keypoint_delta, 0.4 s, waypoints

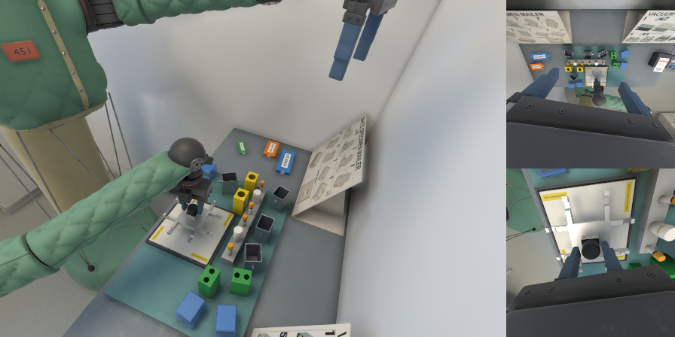R -117 619 467, 0 100 0, 97 0 -24, 39. L 172 131 411, 0 100 0, -56 0 -83, 110. Base. Camera 740, 7 68 73, 99 -11 0

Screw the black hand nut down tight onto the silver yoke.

R500499501499500457502500541 L500500500 B500500500
